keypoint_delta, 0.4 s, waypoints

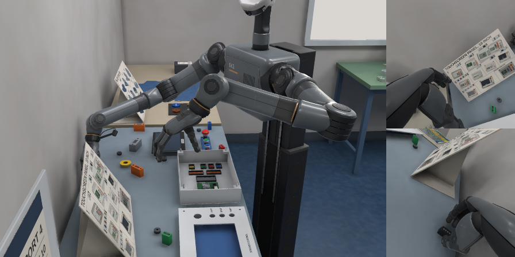R -423 886 1505, -1 100 0, -14 0 -99, 28, tips 16 25 123, 26 69 125, 6 69 125, -13 40 67. L -43 543 1055, 1 100 1, 97 -1 25, 96, tips 17 13 122, 29 -106 123, 6 -107 125, -18 -107 121. Base. Camera 928, 0 41 91, 100 -1 0

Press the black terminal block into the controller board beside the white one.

R500518500498500487502500513t500506500i499491500m500492500r500500500 L501501500500499500500499500t500500500m500500500r500500500 B499500501
